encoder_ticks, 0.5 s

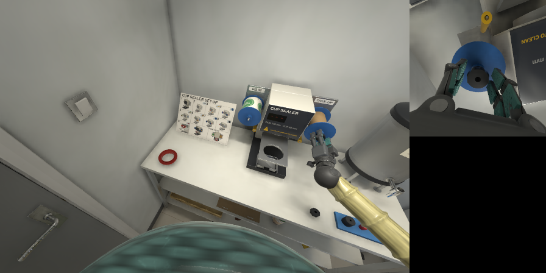R joints 165 118 0 126 -28 49 -60, 687 -528 299, 95 -31 0, 26 78 57, 54. Torso joints 770. Base. Camera 131 4 840, 70 5 -72, 7 -100 0
3927,3396,2048,3484,1727,2611,1361,54,770,0,0,2048

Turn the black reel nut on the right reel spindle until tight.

3942,3294,1971,3484,1697,2668,1135,35,772,0,0,2048
